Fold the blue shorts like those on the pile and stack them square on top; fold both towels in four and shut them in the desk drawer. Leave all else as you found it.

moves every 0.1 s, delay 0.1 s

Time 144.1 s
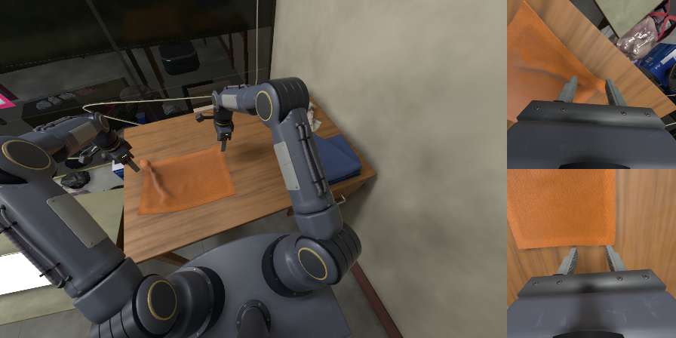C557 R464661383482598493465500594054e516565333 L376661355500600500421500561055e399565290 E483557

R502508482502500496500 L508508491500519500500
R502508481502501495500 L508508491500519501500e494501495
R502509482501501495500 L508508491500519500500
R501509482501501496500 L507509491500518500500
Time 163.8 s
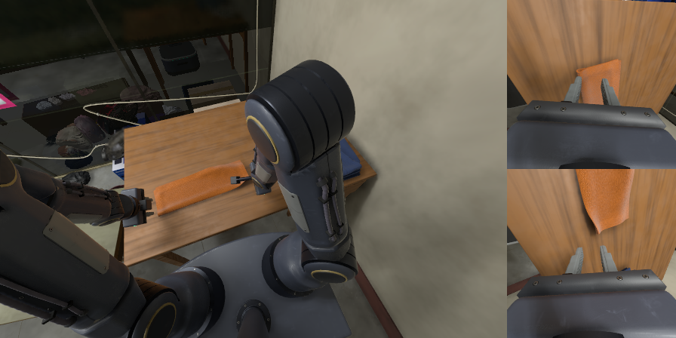C557 R503662341489590541476457587032e513536290 L407663312494593536481464591037e429535269 E483557

R507494500499502500500 L497486505500504502500e565516535
R506494499499503500500 L497489504499504501500e548519528
R508492499499503499500 L496491504498505500503e542526531
R513488501498505499500 L494486506496509499500e547540539
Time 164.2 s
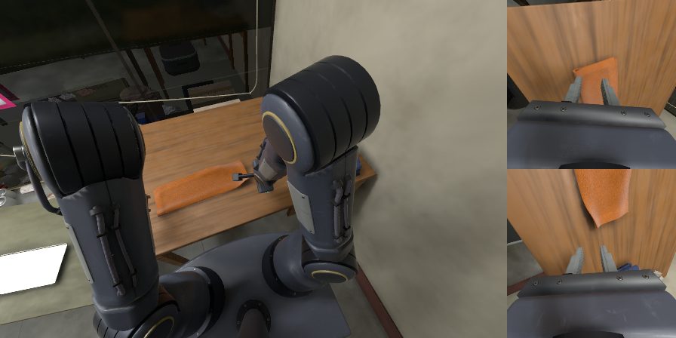C557 R506659341490591540479459589032e517534288 L405659314495594534488466593037e454541284 E483557

R519484501497507499500 L493481509494513500505e541545538
R522482502497508500500 L492479510493515500500e522533526
R522481501497509500503 L491479511493515500500e504517514
R520483501498508499500 L491482509494514500500
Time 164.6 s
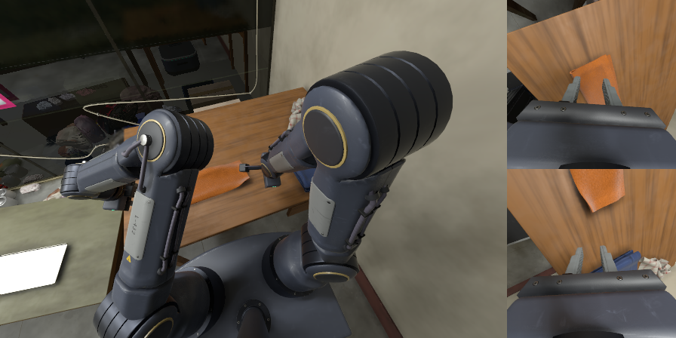C557 R514652342495593537489463592032e526530283 L401650318501597525506475597042e470557298 E483557

R517484502498507499500 L492484508494512501503
R513488501498506500500 L494487506496509501500
R509492501499504500500 L497491504498506501500
R505496500 L498495501499503500500
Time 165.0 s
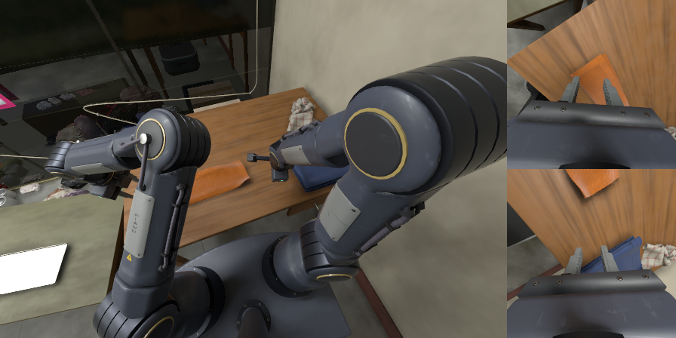C557 R521647342498594534498466594035e535528278 L398644322504598518522482596045e468558300 E483557

L499498500
hold
hold
hold
hold
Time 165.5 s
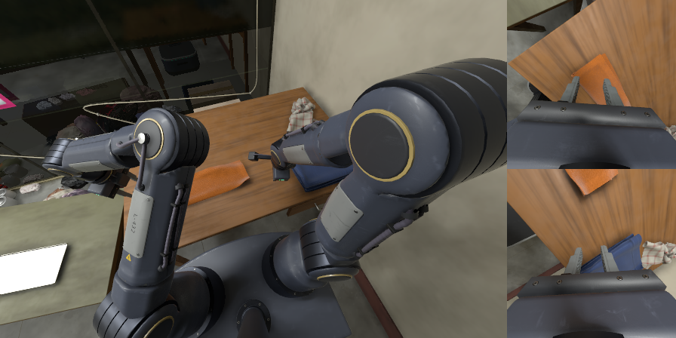C557 R521646343499594534498466594035e536528278 L398644322504598517523483596045e468558300 E483557

hold
R499499499
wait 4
L500500500501501500500
L500501501501502500500
